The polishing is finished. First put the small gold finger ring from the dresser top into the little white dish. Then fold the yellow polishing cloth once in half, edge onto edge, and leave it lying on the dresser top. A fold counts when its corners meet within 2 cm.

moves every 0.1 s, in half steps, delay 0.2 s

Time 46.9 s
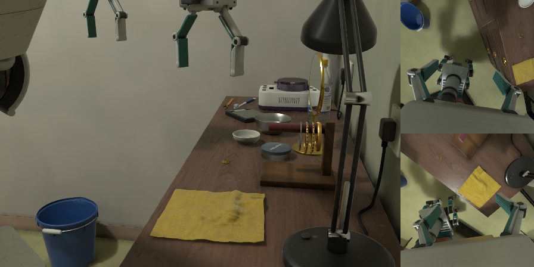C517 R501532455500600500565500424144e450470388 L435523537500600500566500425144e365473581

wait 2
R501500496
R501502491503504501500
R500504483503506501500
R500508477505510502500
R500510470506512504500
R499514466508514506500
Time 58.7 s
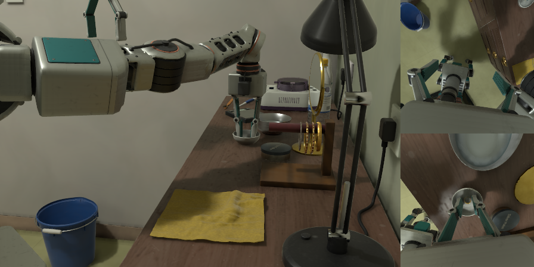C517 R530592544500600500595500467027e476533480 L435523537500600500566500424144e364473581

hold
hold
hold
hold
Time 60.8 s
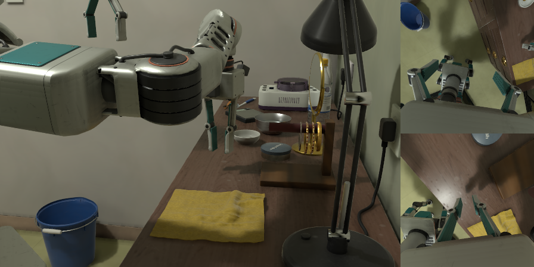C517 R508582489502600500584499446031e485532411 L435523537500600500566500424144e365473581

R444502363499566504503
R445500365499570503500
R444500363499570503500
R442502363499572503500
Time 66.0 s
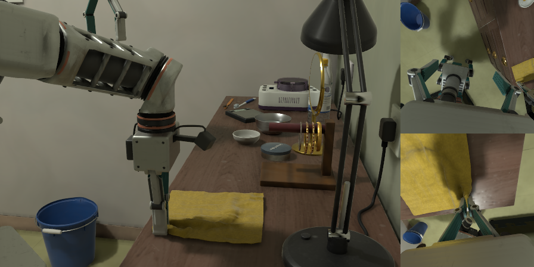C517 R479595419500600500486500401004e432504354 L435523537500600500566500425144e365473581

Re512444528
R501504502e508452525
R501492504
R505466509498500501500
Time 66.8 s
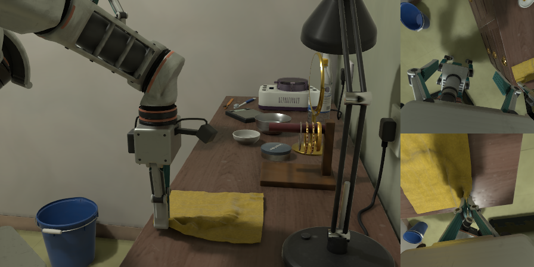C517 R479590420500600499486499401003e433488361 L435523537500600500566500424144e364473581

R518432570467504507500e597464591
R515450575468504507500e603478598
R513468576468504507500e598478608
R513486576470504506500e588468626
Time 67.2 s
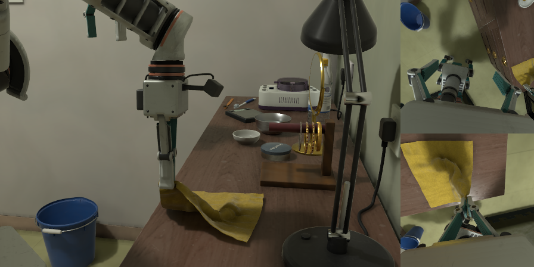C517 R482575428498599484484484403002e442480372 L435523537500600500566500424144e365473581

R512500576470504506500e575460645
R511514581470502506500
R508536586468504505500
R507558588464504506500e574508697
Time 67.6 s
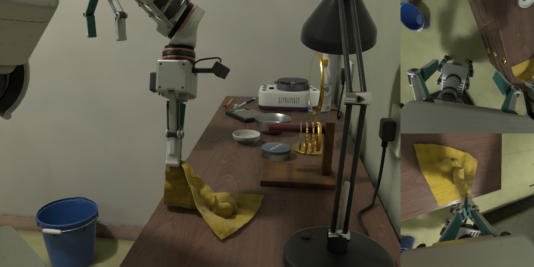C517 R484571440494594466483466408002e457474392 L435523537500600500566500425144e364473581

R505580581465504508500e582554681
R502590567467502507500e580588646
R501580546475500507500e564592601
R499558528482500504500e544574561
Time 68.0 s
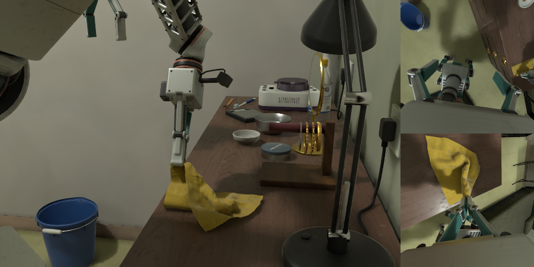C517 R486578454489585448483447417002e469474424 L435523537500600500566500425144e364473581

R499532515490500501500e526548527
Re512524511
hold
hold
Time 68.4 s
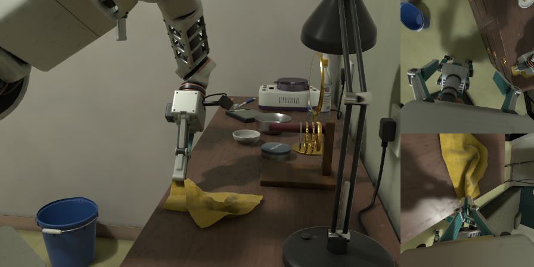C517 R486589461487577438484436425002e478486437 L435523537500600500566500425144e364473581

hold
hold
hold
R499502498
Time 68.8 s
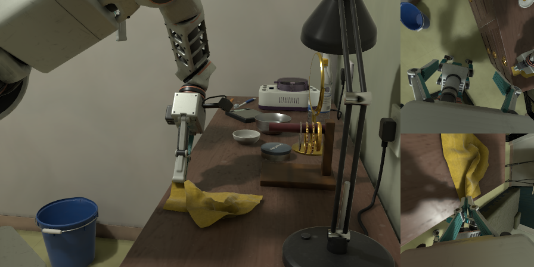C517 R486589461487577437484436425002e478487438 L435523537500600500566500425144e364473581

R496508499
R491512499e507514496
R487516498e511522490
R487516498500500500513e512526485
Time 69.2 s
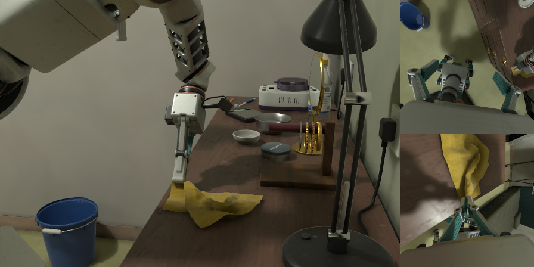C517 R485590461487577437484436425002e478487438 L435523537500600500566500425144e364473581

R491512499e507516491
hold
hold
hold
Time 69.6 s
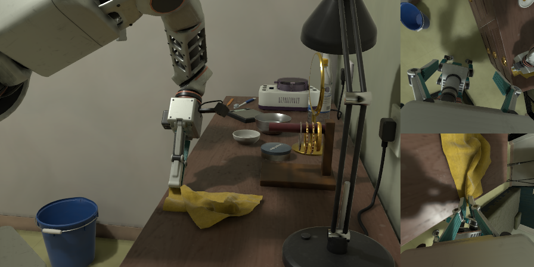C517 R483592461487577437484436425015e480491436 L435523537500600500566500424144e365473581

hold
hold
hold
R500490506e499498498
R503478509502502499503e499498492
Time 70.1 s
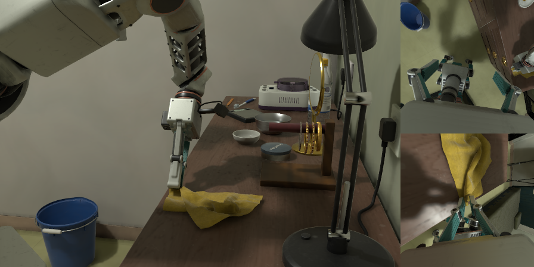C517 R483592461487577437484436425015e480491436 L435523537500600500566500425144e365473581

R509460507505510496503e498498465
R517446494511520490506e494492432
R526448466521538482500e485492383
R531456436529552475504e470496333
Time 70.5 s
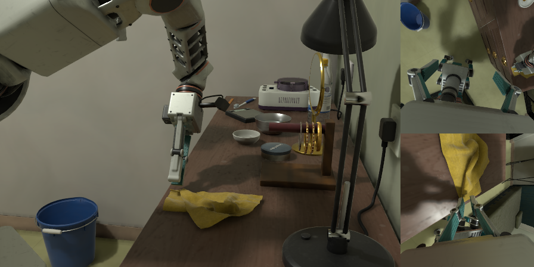C517 R484588462486578439481437424021e480491434 L435523537500600500566500424144e365473581

R534468414534562471500e456518299
R534474410536564469505e444542295
R530480422533556472500e443562321
R524482435528548476500e444576350
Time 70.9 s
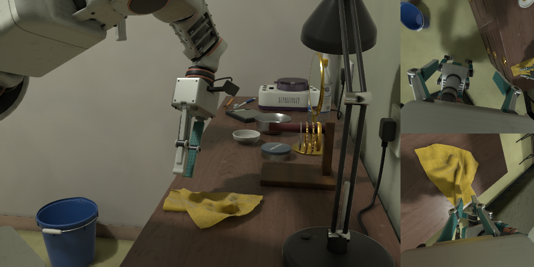C517 R489581451483589458451455425029e476490410 L435523537500600500566500425144e364473581

R520484442523542480505e451600375
R518488454518534483500e462602407
R514492466511524488500e475588439
R509496478506516492500
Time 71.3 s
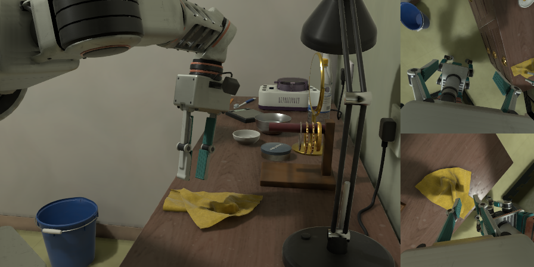C517 R493578440487597478427476437036e466503381 L435523537500600500566500424144e365473581

R507498483504512494500
R507498485502510495500e488530483
R507498485502508495500e484508484
R507498483502508495500e479486482
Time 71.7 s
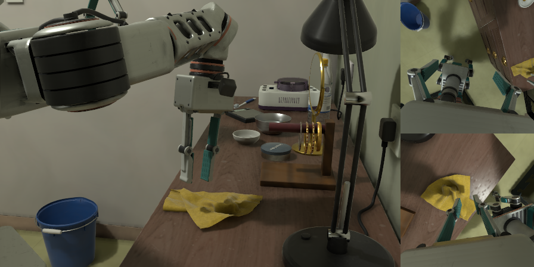C517 R495577436490598485419483443036e463517372 L435523537500600500566500424144e365473581

R505500484505508496500e476482479
R505500484505510496500
R507498483505510496500
R505498484505510496500
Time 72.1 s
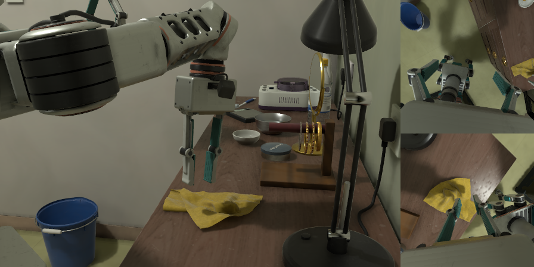C517 R496577434492599488416486447036e460517370 L435524537500600500566500425144e365473581

R505500484507510496500
R506500485506510494500
R507500483506510494503
R515512465509516490503
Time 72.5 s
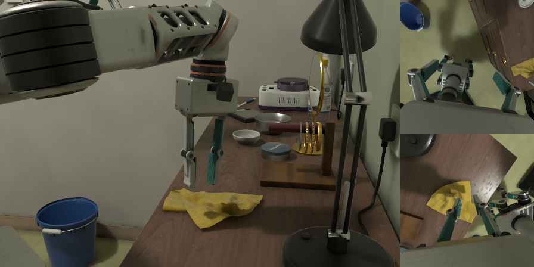C517 R497577431493599491413490452036e456512367 L435523537500600500566500424144e365473581

R524530447513524489503
R523538445513522489500
R517536458
R509524478
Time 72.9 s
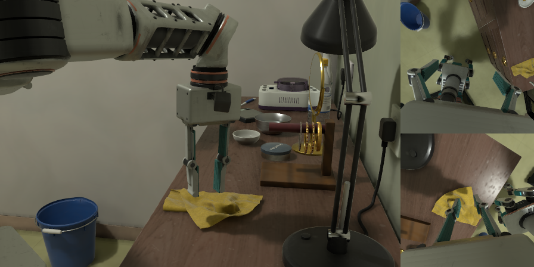C517 R500579425498600497408497460039e449506363 L435523537500600500566500425144e365473581

hold
hold
R499500498
hold
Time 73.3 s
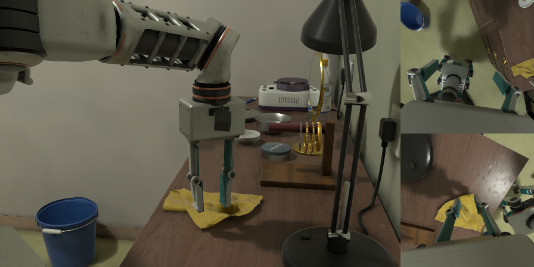C517 R501583421500600500407500464039e445504361 L435523537500600500566500424144e365473581

hold
R491508503500498500500
R479518505500494500500
R471540508500492500500
R471560508500490500500
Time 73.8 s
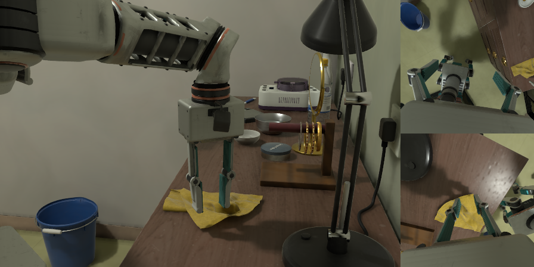C517 R501584421500600500407500463039e444504360 L435523537500600500566500424144e365473581

R479562507
R489552504
R496530501
R498514501500500500486
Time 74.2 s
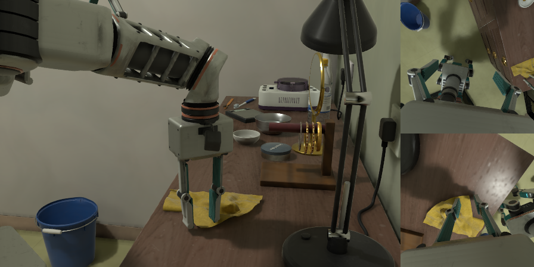C517 R496593423500600500409500459039e444504360 L435523537500600500566500425144e365473581

R503510503
R510510505501500502474
R515512507
R515512507499500503490e518524504
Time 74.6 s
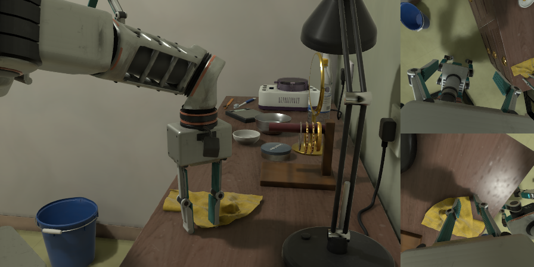C517 R497594423501600500409501459030e445505360 L435523537500600500566500424144e365473581

R515512507501500502494
R517512507
R513512506501500502495
hold
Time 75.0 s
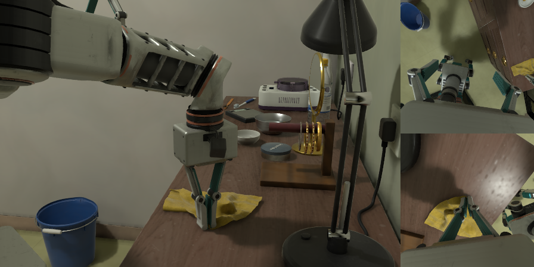C517 R499595424501600500409501459003e447508361 L435523537500600500566500424144e365473581

hold
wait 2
R503500501
R503484503498496501500
R508458510495486504500
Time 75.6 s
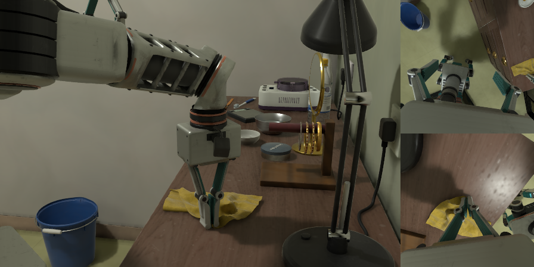C517 R500595425500600500409500459002e448509361 L435523537500600500566500425144e365473581

R512434517491476505500
R517430524484468508500
R522440528479462507500
R522456528477464508500
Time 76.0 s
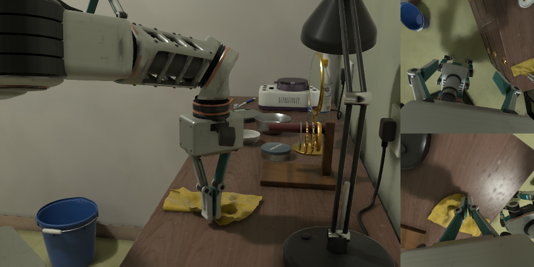C517 R501589426499600498412498453002e450510362 L435523537500600500566500425144e364473581

R520470523481470507500
R519480517486478503500
R517490511488482502500e540572541
R515492514490484501500e531550536
